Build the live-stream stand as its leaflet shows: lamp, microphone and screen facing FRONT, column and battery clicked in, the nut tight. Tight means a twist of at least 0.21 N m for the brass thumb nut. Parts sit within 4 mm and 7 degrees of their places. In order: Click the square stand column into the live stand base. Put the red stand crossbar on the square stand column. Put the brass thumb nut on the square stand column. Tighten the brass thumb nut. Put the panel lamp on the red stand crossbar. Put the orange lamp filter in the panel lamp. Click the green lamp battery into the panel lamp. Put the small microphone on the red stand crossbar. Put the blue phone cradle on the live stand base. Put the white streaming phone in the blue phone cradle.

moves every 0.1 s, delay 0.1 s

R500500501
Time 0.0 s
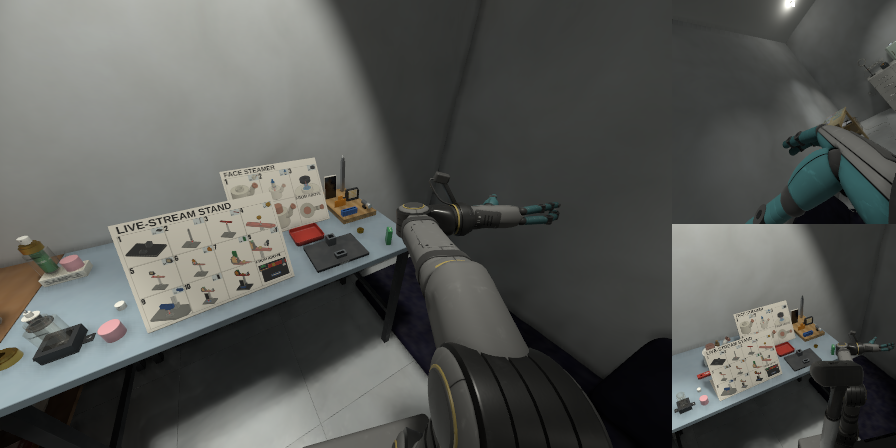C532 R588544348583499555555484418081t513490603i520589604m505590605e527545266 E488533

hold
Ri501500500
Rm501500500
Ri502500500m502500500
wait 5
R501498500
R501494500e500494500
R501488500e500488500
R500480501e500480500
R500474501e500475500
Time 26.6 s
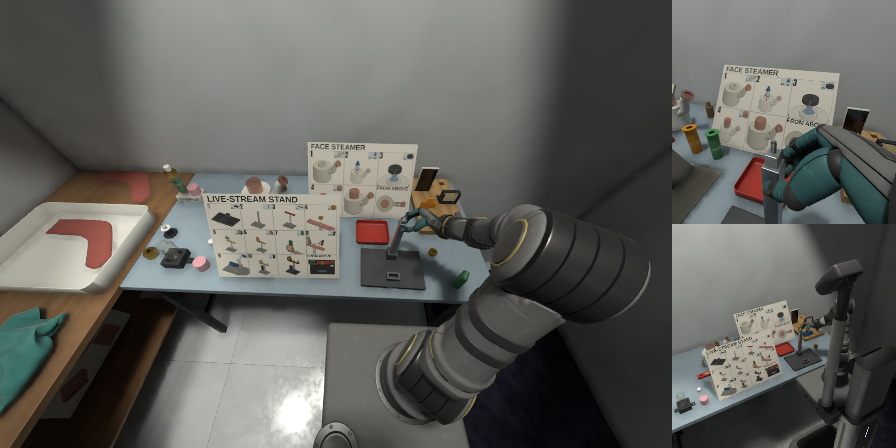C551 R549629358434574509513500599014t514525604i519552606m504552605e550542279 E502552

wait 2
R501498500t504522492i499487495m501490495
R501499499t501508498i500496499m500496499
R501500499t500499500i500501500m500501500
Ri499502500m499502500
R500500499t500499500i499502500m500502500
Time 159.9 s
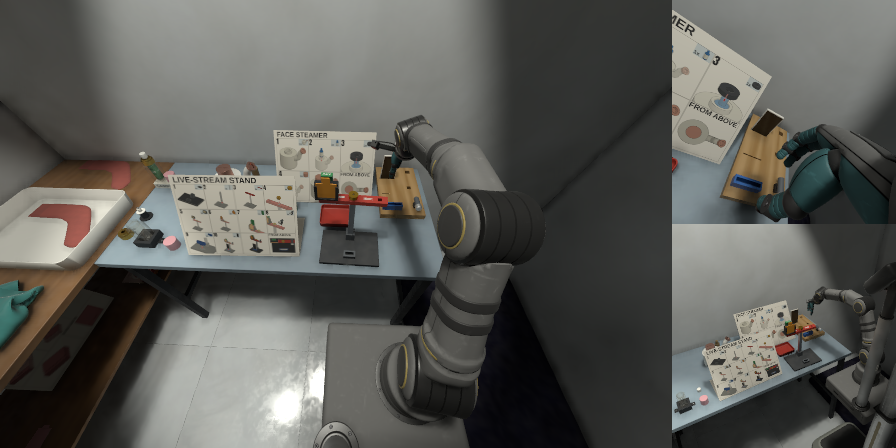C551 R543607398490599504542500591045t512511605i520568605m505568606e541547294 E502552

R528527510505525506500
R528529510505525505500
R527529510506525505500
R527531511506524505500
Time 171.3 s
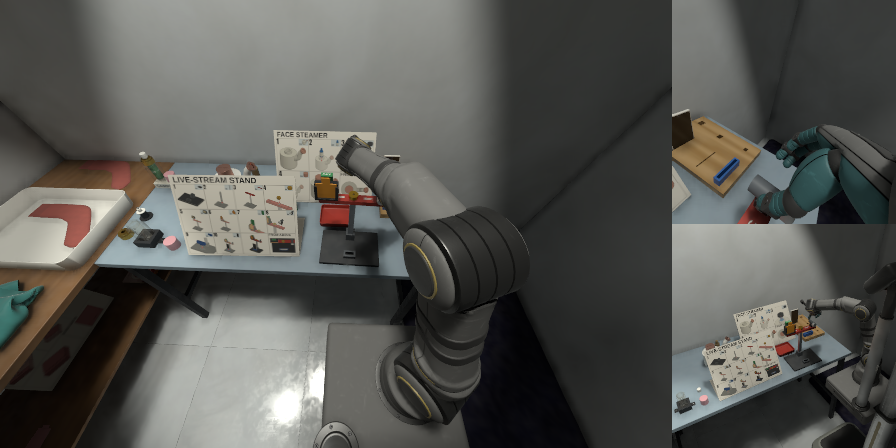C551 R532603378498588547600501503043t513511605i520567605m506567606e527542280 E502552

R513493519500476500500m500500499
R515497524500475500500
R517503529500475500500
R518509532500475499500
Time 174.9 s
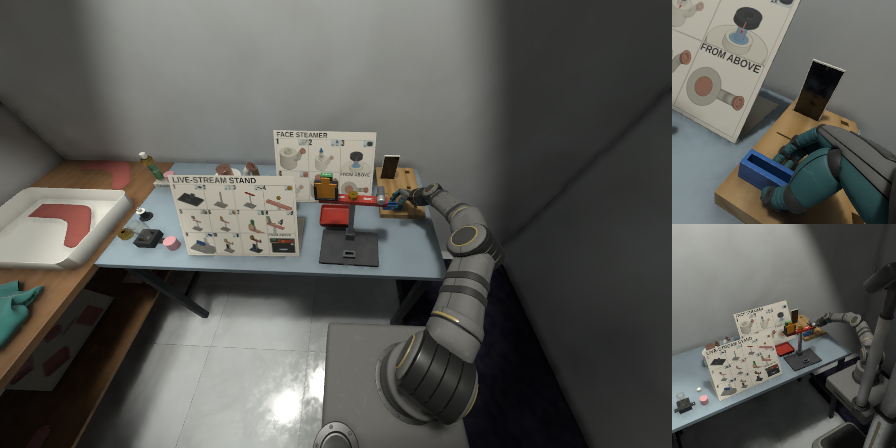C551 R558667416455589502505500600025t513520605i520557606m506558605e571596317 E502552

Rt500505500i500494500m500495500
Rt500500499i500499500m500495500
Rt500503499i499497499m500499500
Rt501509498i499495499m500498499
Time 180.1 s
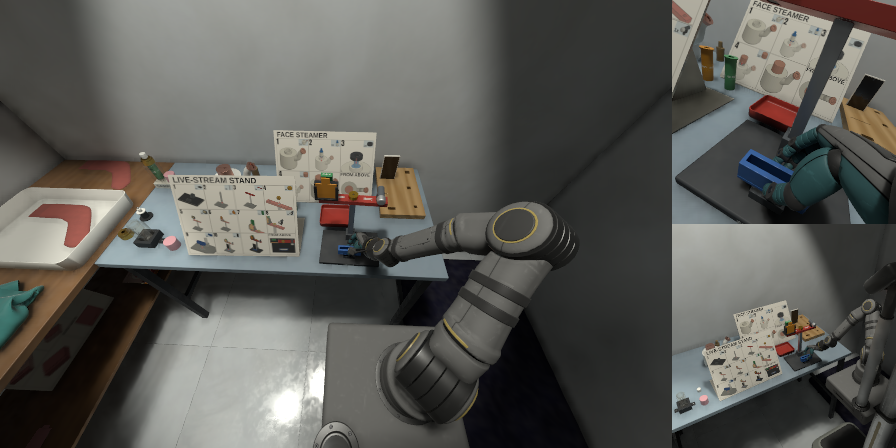C551 R509664360454589503509501600017t513523605i521552606m506553605e569562301 E502552

hold
R501502500
R501504500
R501506500
R500506500
hold
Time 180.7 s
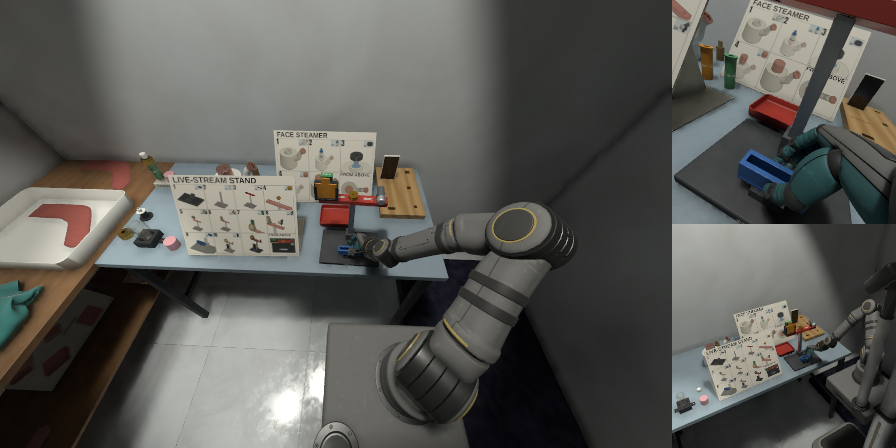C551 R510665360454589504509501600017t513523605i521552606m506553605e569563302 E502552

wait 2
Rt501512497i498494498m500496498
R500500499t500504499i499498499m500499499
Rt500499500i500501500m500501500
Rt500498500i501501500m500501500
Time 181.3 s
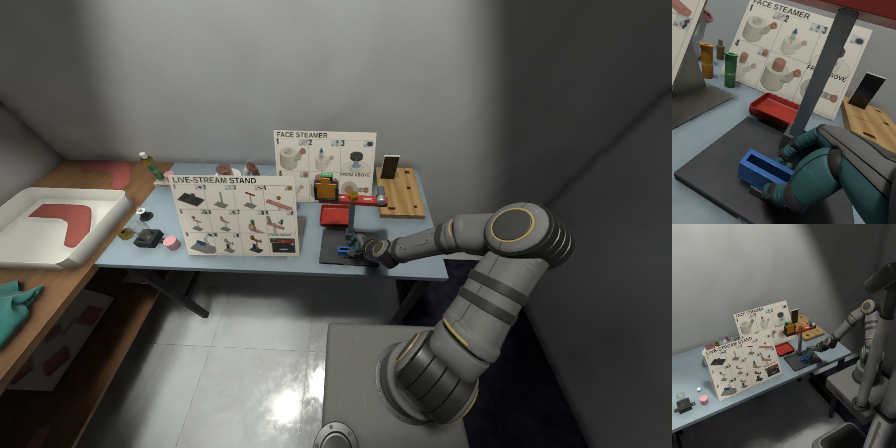C551 R509666360454589503509501600019t513522605i520553606m506554605e570564302 E502552

Rt500498500i500501500m500502500
R501498500t500498500i500502500m500502500
R501491500t500495500i500507500m500505500
R501482500t500498500i500505500m500502500
R502471500t500498500i500505500m500504500
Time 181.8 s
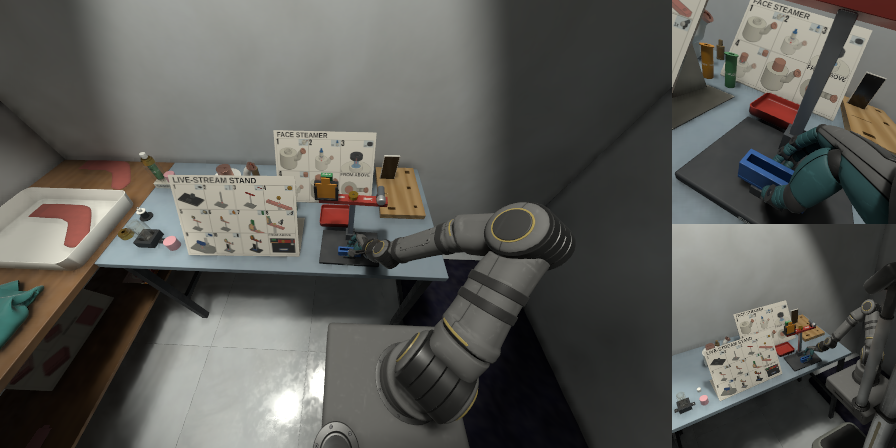C551 R510665359454589503509501600025t513519605i521557606m506557605e569563302 E502552

R505464501500499499500i499502500
R520462503499499496500i499501500
R537465506499499493500
R553471509499499490500i500499500
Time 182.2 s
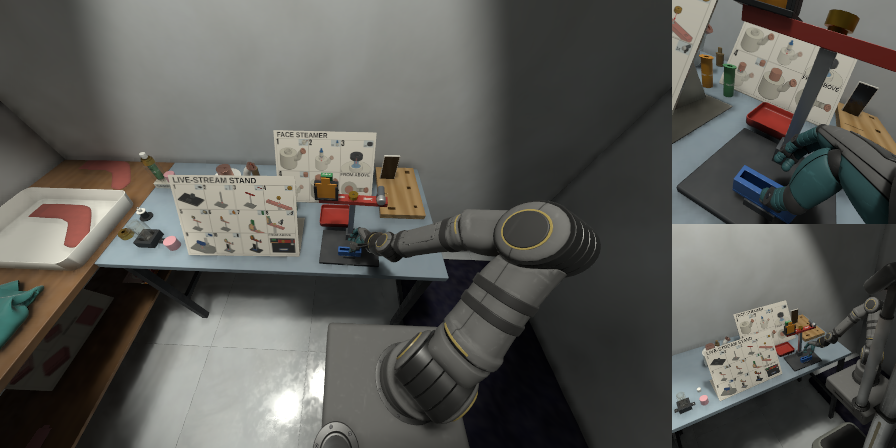C551 R511656360455589503509501600031t513518605i520561606m506561605e566555294 E502552

R562478512499499488500
R566483516499500487500
R567487520499500486500
R565488525499500485500
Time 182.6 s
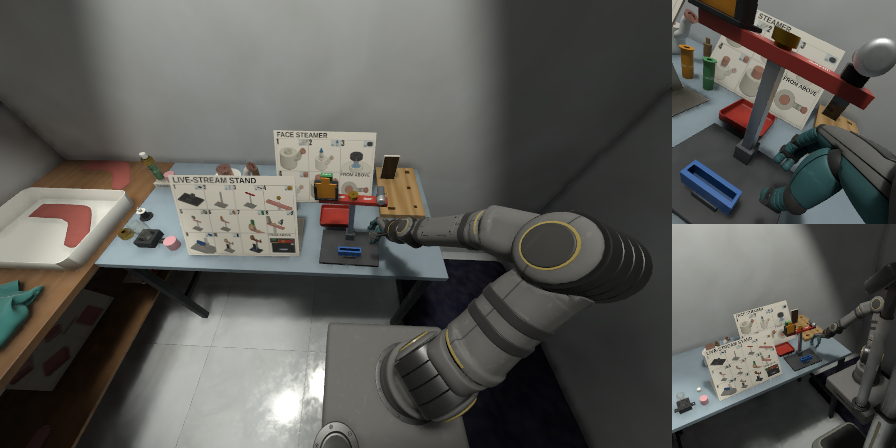C551 R529648363466594502508501600031t513518605i520560606m506561605e563548284 E502552

R563488530499499484500
R559487535499499482500
R556487540499499481500
R552486545499499481500
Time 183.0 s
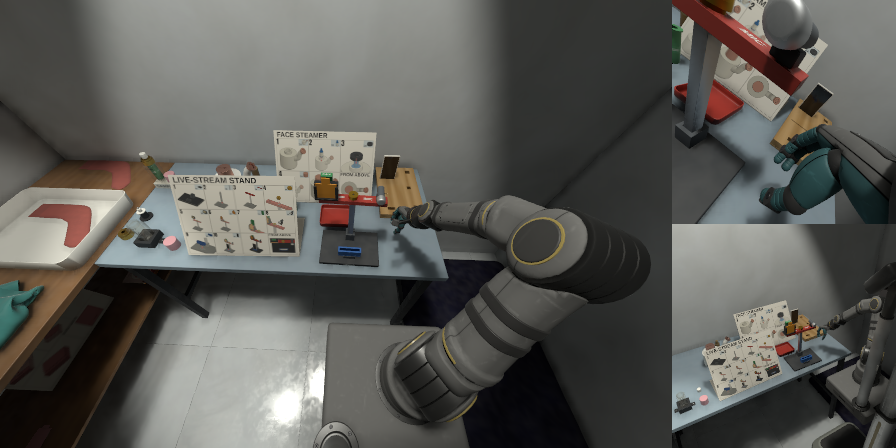C551 R550644371482598501507501600031t513518605i520560606m506561605e560547285 E502552

R549485549499499480500
R545484553499499480500
R541484555500500479500
R538484557500500479500
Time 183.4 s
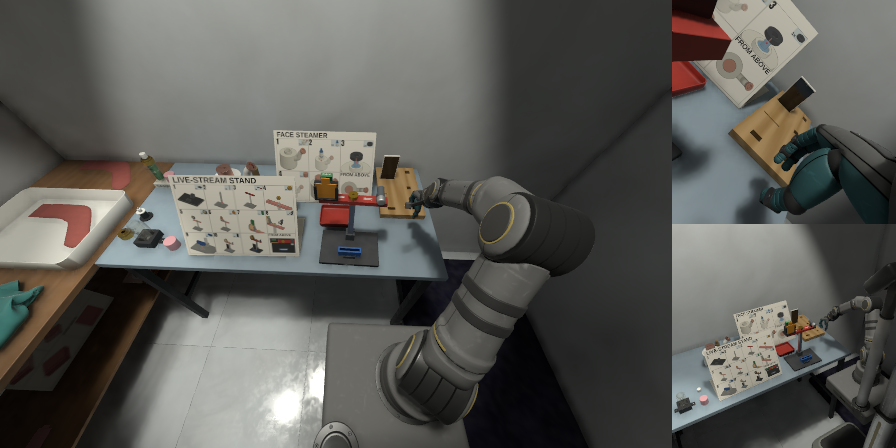C551 R567640386502600499506501600031t513518605i520560606m506561605e556551295 E502552

R536484558500499479500
R534484557500499479500
R531485553500499481500
R524488543500499484500
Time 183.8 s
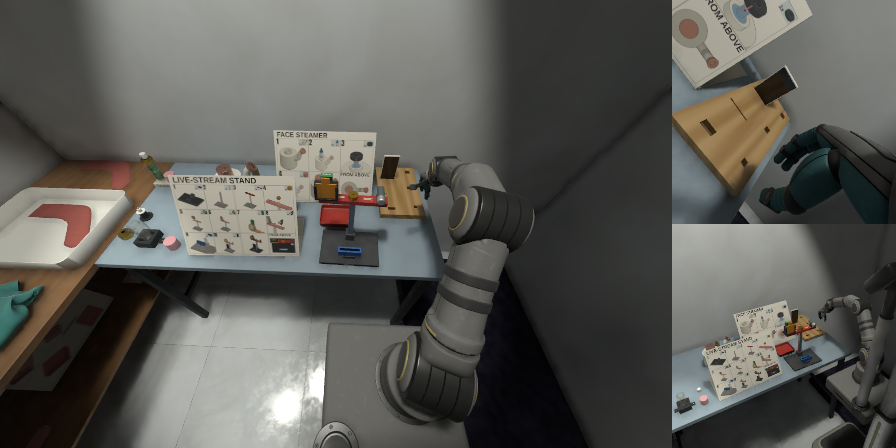C551 R578635401521598498506501600031t513518605i520560606m506561605e553559307 E502552

R517492532501499489500
R510496519501500493500
hold
R502499504
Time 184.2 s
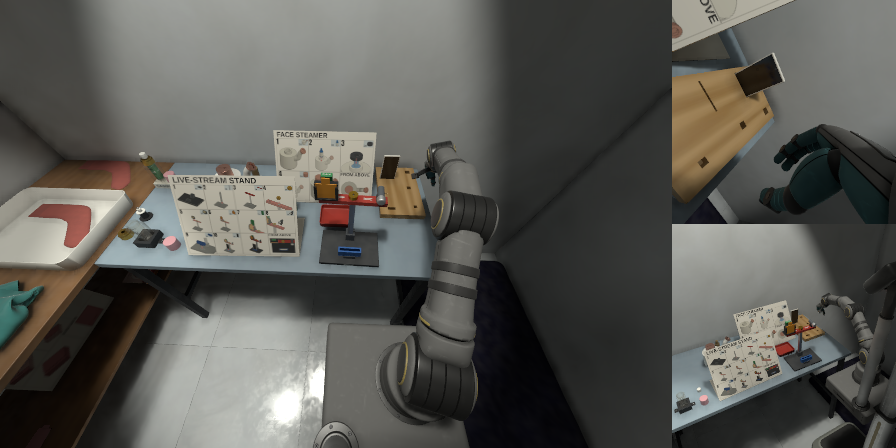C551 R587631415537593498505500600031t513518605i520560606m506561605e552569315 E502552

hold
hold
hold
B503502500
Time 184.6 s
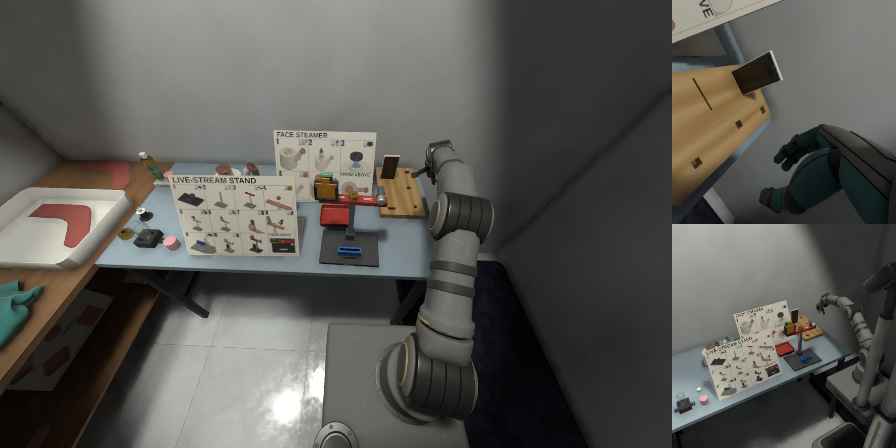C551 R587631416539592498505500600031t513518605i520560606m506561605e551571316 E502552

B511509500
B523518500
B534527500
B542533500
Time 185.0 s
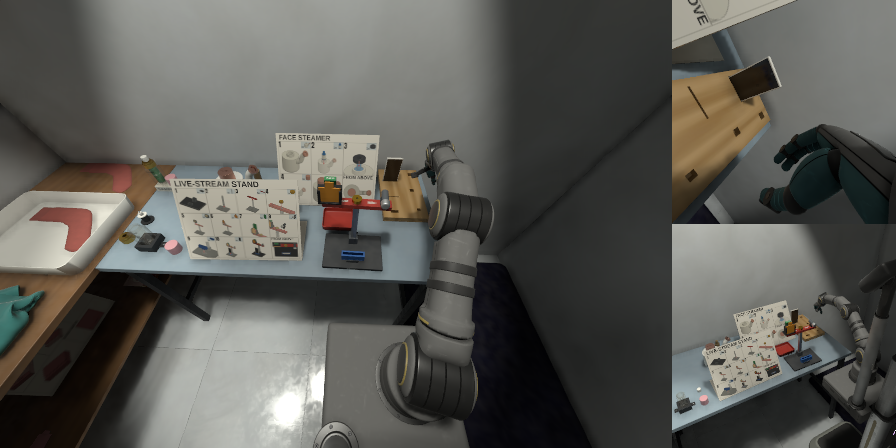C551 R587631416539592498505499600031t513518605i520560606m506561605e552571315 E502552

B547537500
B549538500
B546536499
B540531499
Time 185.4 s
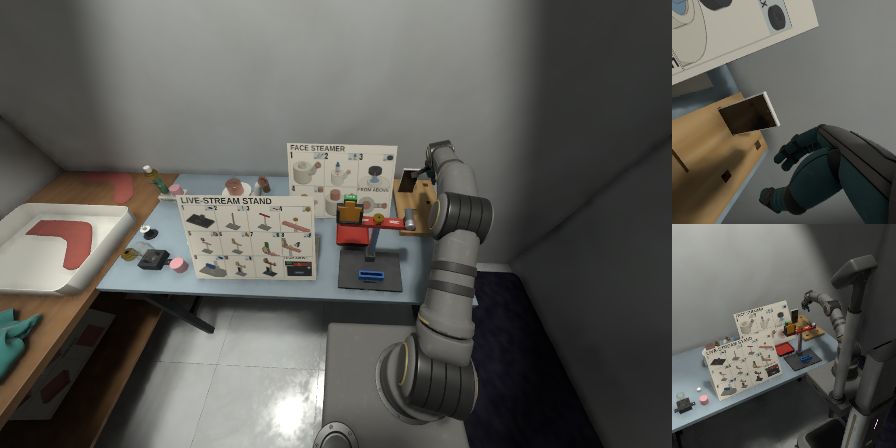C551 R587631416539592498505500600031t513518605i520560606m506561605e551570316 E502552

B531524500
B520515500
B510506500
B513502500
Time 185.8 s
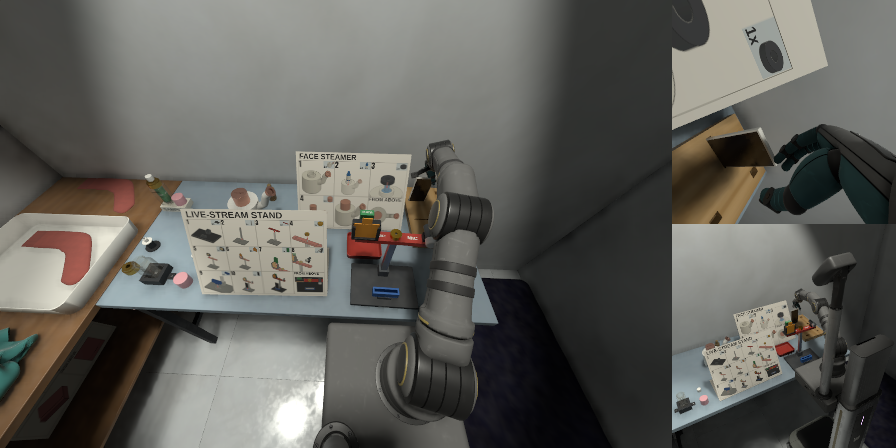C551 R587631416539592498505500600031t513518605i520560606m506561605e552570315 E502552

B524501500
B533502500
B529502501
B516501501
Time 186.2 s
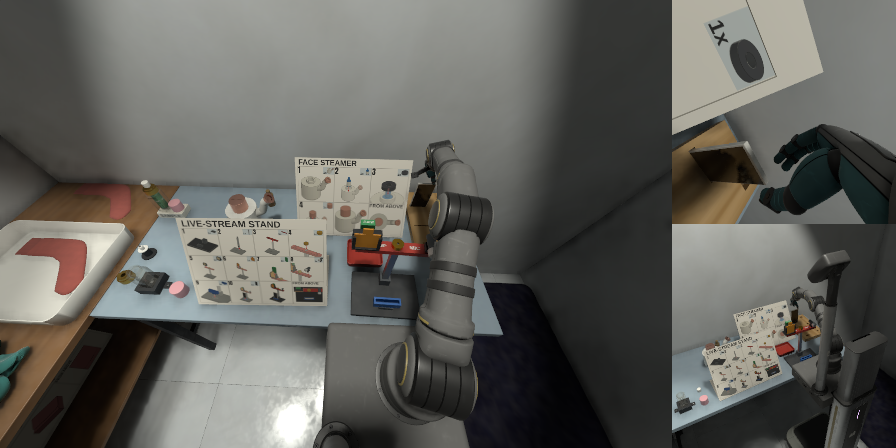C551 R587631416539592498505500600031t513518605i520560606m506561605e551570316 E502552

hold
hold
hold
hold
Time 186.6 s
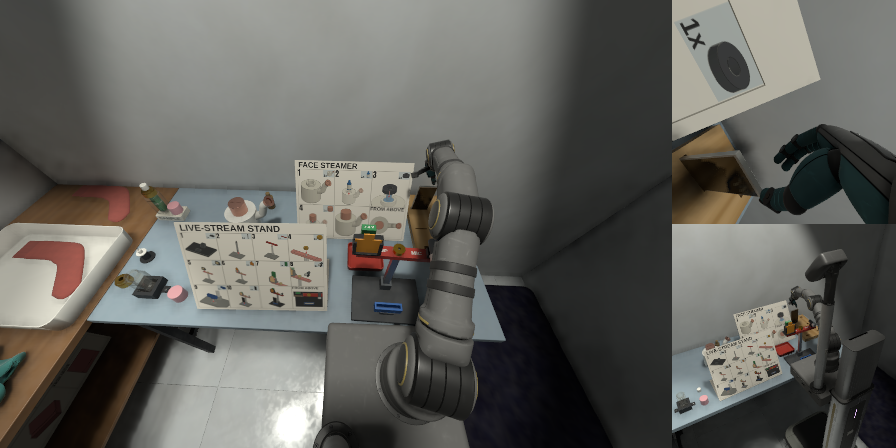C551 R587631416539592498505500600031t513518605i520560606m506561605e551570317 E502552

hold
hold
R500506499t500503500i500498500m500498501
R499513499t500504499i500497499m500499500
R498521499t500509498i500495499m499497499
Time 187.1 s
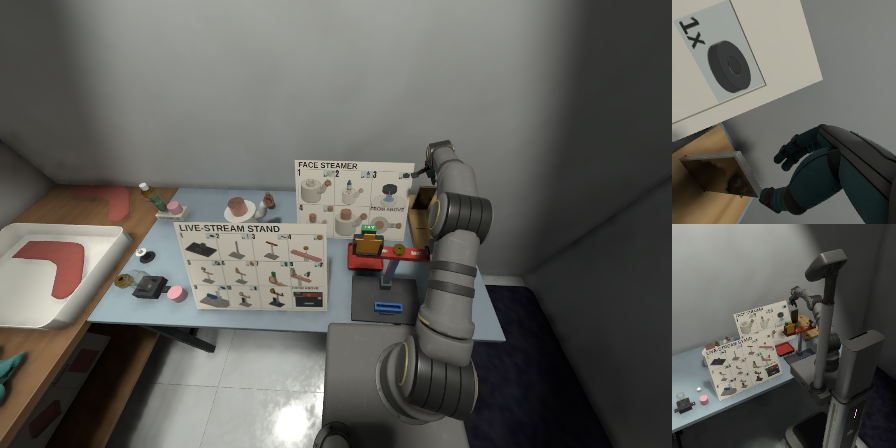C551 R587631416539592498505500600030t513518605i520560606m506561605e551571316 E502552

R498525500t500505500i500495500m500495500
R499525500
R500522500t500501501i500496500m500496500
R500517500t500503500i500495500m500495500
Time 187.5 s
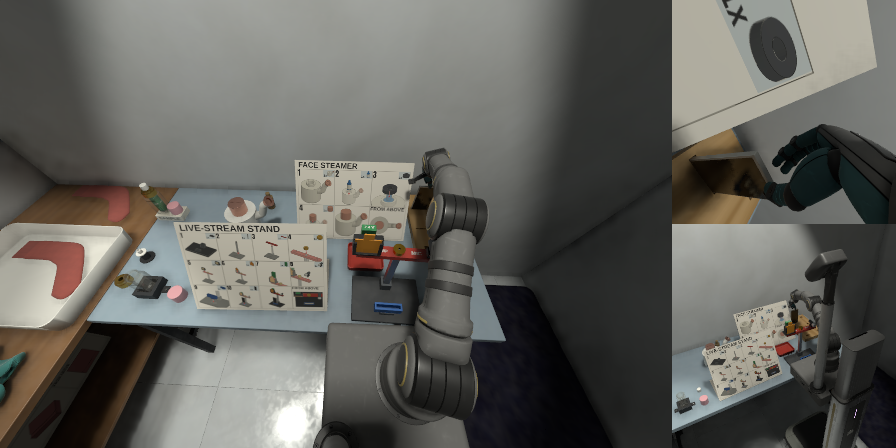C551 R587638416539592498505500600019t513524604i520555605m506556605e551572318 E502552

R500513500t500504500i500495500m500495500
Rt500504500i500495500m500495500
Rt500504500i500494500m500495500
R500501500t500504500i500494500m500495500
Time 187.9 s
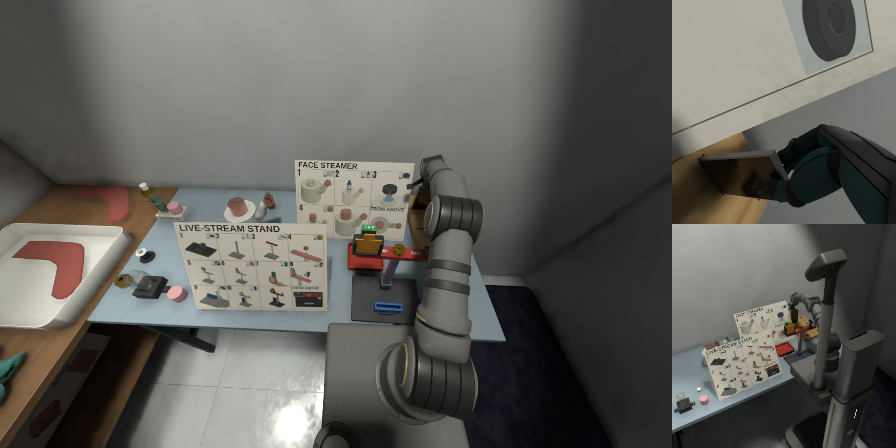C551 R586643416539592498505500600010t513528604i520549606m506551605e551574319 E502552

Rt499500500i500498500m500495500
Ri499500499m500494500
Rt500505499i499496499m500499499
Rt501511497i499494498m499498498
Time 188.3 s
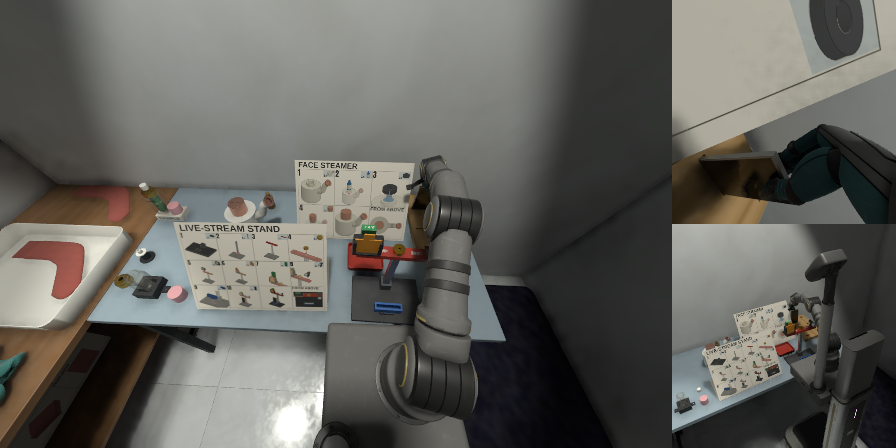C551 R586644416539592498505500600006t513527605i520546606m506546606e551574319 E502552

Rt502515495i499493498m499497497
R501499499
R501497499
R500492499t501512496i498492497m500495498
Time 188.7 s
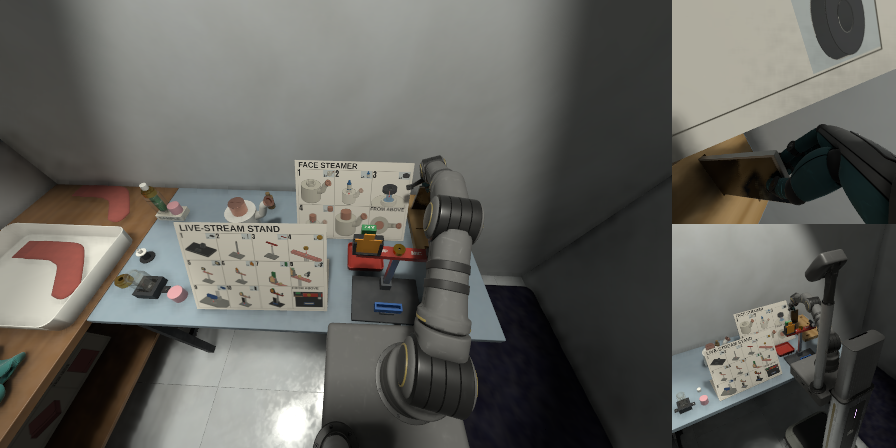C551 R586644416539592498505500600004t513530604i521546606m505546605e551574319 E502552

R500487500
R500483500
R500481500
R500479500
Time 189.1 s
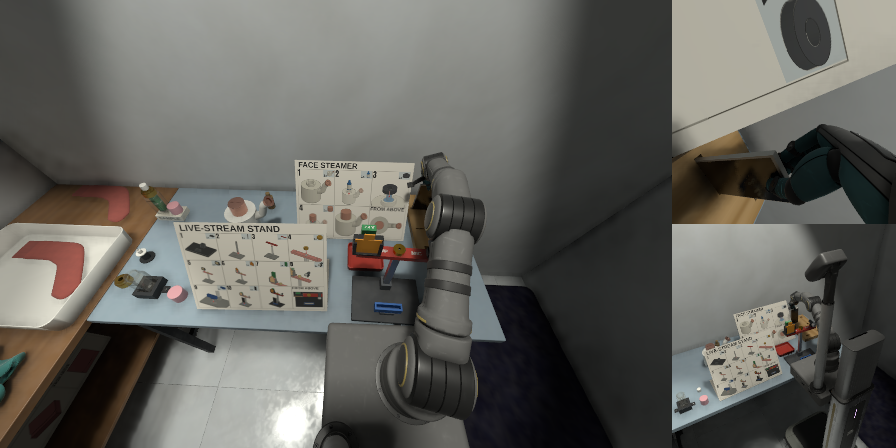C551 R586640416539592498505500600004t513529605i521546606m506546605e551573318 E502552

R500480500
R500485500
hold
hold
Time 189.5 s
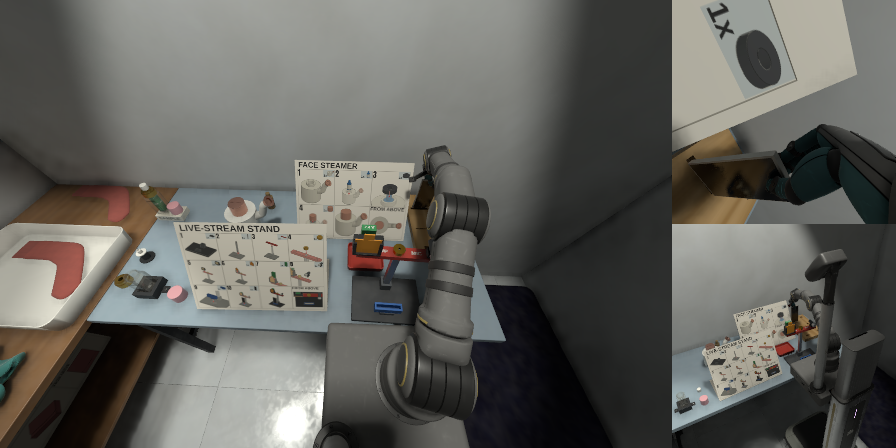C551 R586635416539592498505500600004t513529604i521545606m506546606e551571317 E502552

hold
hold
hold
B494497500
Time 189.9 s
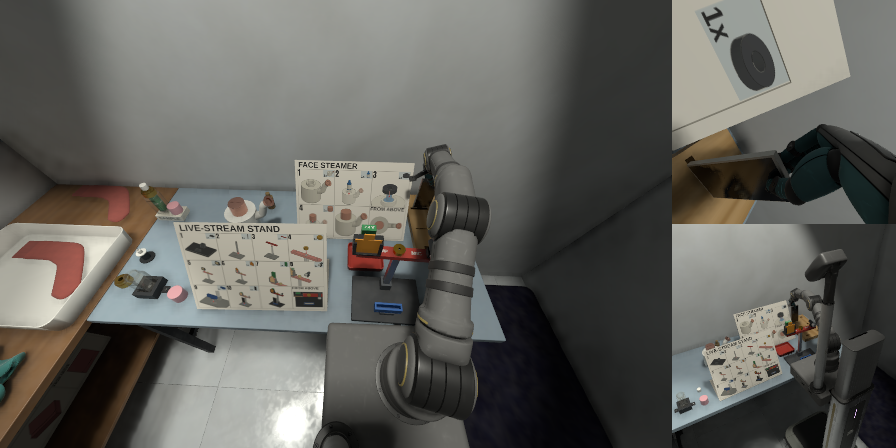C551 R586634416539592498505500600004t513529604i521545606m506546606e551571317 E502552

Rt502512496 B482493500
B469488500
B458483499
B449479499
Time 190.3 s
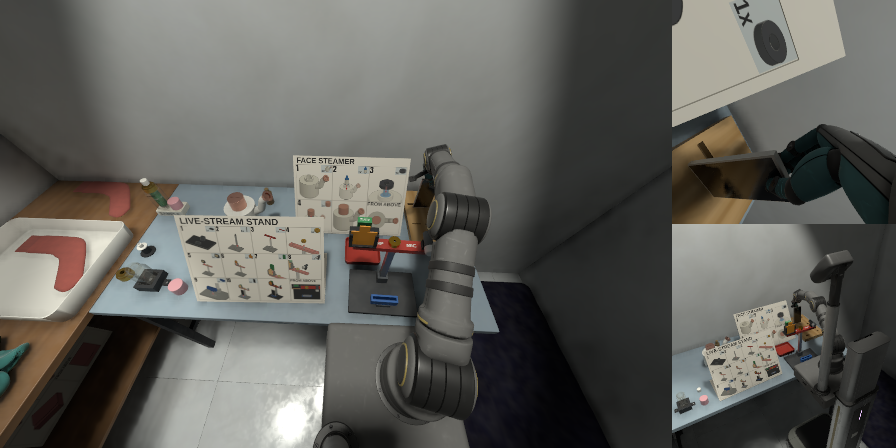C551 R586635415539592498505500600004t513529604i521545606m506546606e551571316 E502552

B443477500
B440475500
B440475499
B443477499
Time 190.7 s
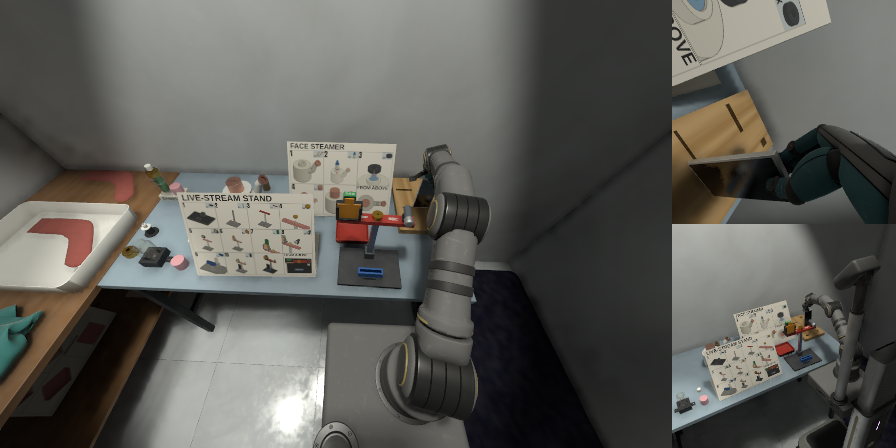C551 R586634416539592498505500600004t513529605i521545606m506546606e550571320 E502552

B449480500
B458483500
Rt503511496i497491496 B469487500
B482493500
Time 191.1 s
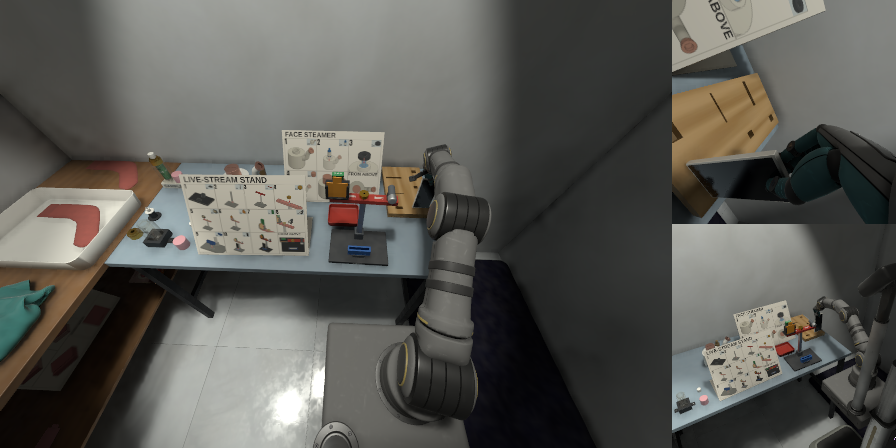C551 R586634416539592498505500600004t513529605i521545606m506546606e550571319 E502552

hold
R499500502
hold
hold
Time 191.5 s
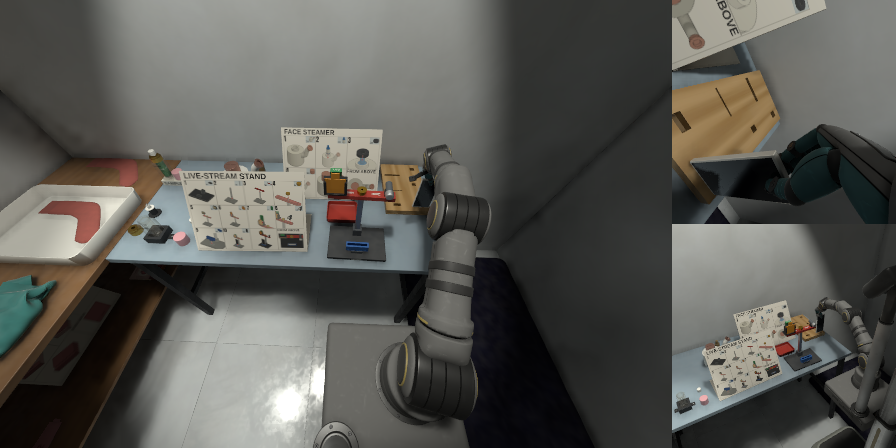C551 R586635416539592498505500600004t513529604i520545605m506546605e551571316 E502552

hold
hold
hold
R497495493
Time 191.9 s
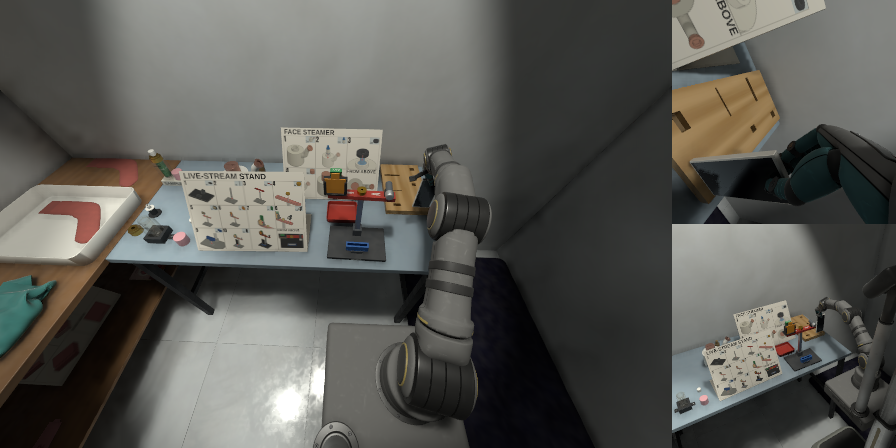C551 R586634416539592498505500600004t513529604i520545605m506546605e551571317 E502552

R492490486
R485482473
R480475463501501500500
R476469453
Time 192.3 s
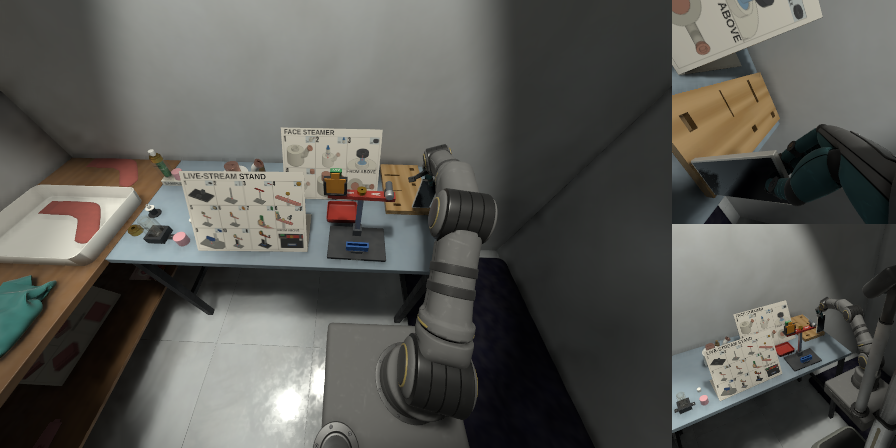C551 R584631411539592498505499600004t513529604i520545605m506546605e549566314 E502552

R474466447
R473465444500501500500
R471466444
R469467444t502512497i499492497m499497498
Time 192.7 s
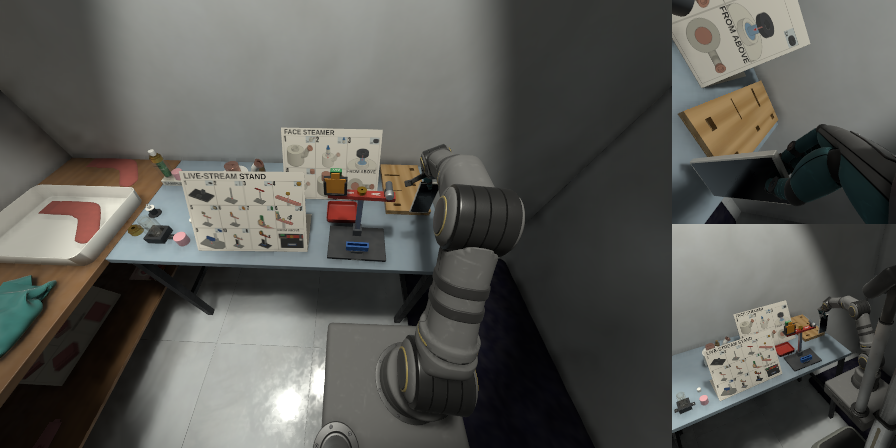C551 R576621395539592500506498600004t513529604i520545605m506546605e542551300 E502552

R466469445
R461471447499501500500
R456474450
R450479455500501500500
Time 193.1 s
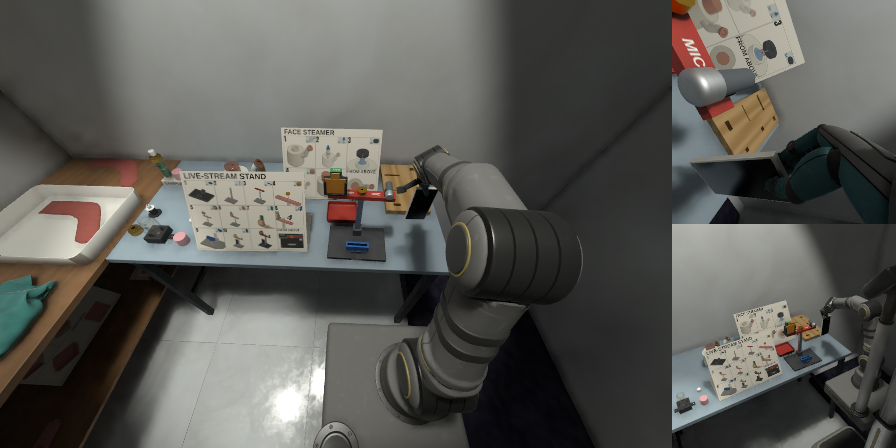C551 R566612380539592500506498600004t513529605i521545606m505546605e538541281 E502552

R444485461
R439492469
R435500476
R434509484500501500500
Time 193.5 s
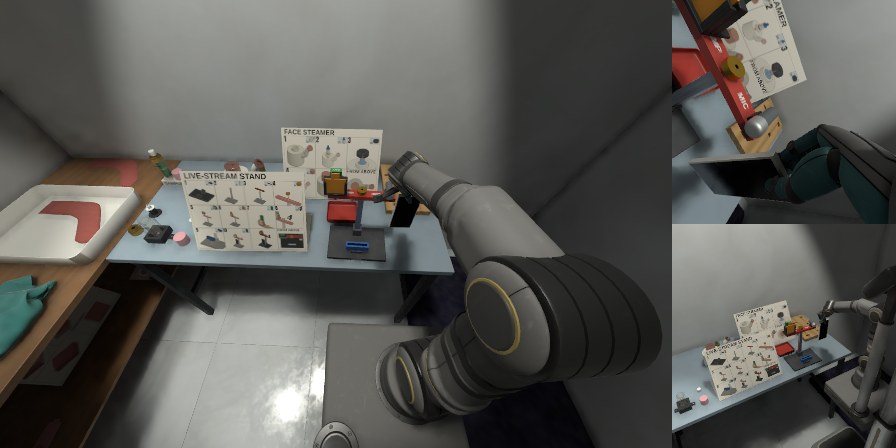C551 R547607366539592500507497600004t513529605i521545606m505546605e537539267 E502552

R434518491
R438528498
R444536502500501500500
R456541505
